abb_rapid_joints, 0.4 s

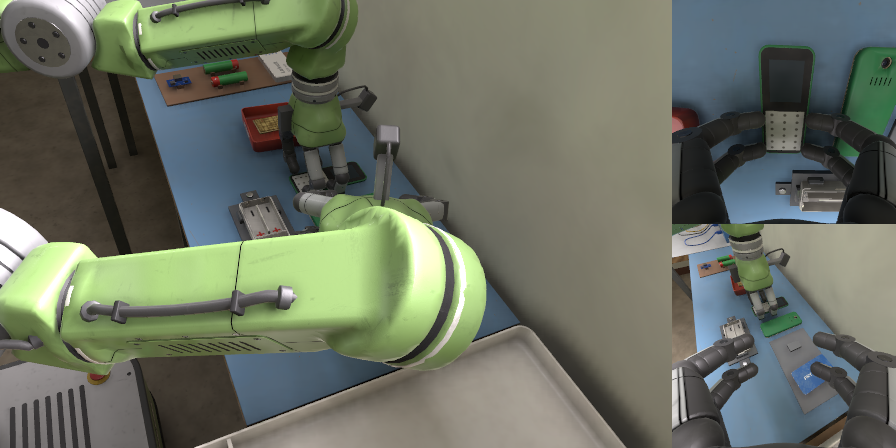R joints 33 -11 97 27 112 -139 67, 533 -252 140, 35 74 -57, 91 -42 0, 59, tips 19 -38 139, 18 38 139, -18 37 139, -18 -38 139. L joints -25 20 68 16 47 -129 162, 563 -31 2, 0 -1 -100, 0 -100 1, 38, tips 18 28 130, 18 -26 130, -18 -26 130, -18 27 131. Torso joints 564. Base. Camera 332 -585 513, 32 63 -71, 92 -40 5
T_ROB_R: MoveAbsJ [33.4,-11.4,96.5,26.6,112.2,-139.3,67.0], vmax, fine, tool0;
T_ROB_R: g_MoveTo 59.4;
T_ROB_R: Set_thumb [18.5,-37.8,138.9];
T_ROB_R: Set_index [18.4,37.6,138.8];
T_ROB_R: Set_middle [-18.4,37.4,138.5];
T_ROB_R: Set_ring [-18.4,-37.8,138.8];
T_ROB_L: MoveAbsJ [-25.0,19.7,67.7,15.8,47.2,-129.1,161.9], vmax, fine, tool0;
T_ROB_L: g_MoveTo 37.6;
T_ROB_L: Set_thumb [18.4,27.7,130.1];
T_ROB_L: Set_index [18.4,-25.9,130.1];
T_ROB_L: Set_middle [-18.4,-26.0,130.3];
T_ROB_L: Set_ring [-18.4,26.7,130.7];
Set_torso [564.0];
Set_base [0.0,0.0,0.0];

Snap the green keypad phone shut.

T_ROB_R: g_MoveTo 59.7;
T_ROB_R: Set_thumb [18.5,-38.0,139.0];
T_ROB_R: Set_index [18.4,37.6,138.9];
T_ROB_R: Set_middle [-18.4,37.7,138.6];
T_ROB_R: Set_ring [-18.4,-37.6,138.9];
T_ROB_L: MoveAbsJ [-25.0,20.1,68.4,15.2,47.7,-129.8,162.4], vmax, fine, tool0;
T_ROB_L: g_MoveTo 43.7;
T_ROB_L: Set_thumb [18.4,31.2,131.1];
T_ROB_L: Set_index [18.4,-30.9,131.1];
T_ROB_L: Set_middle [-18.4,-31.0,131.3];
T_ROB_L: Set_ring [-18.4,31.2,131.7];
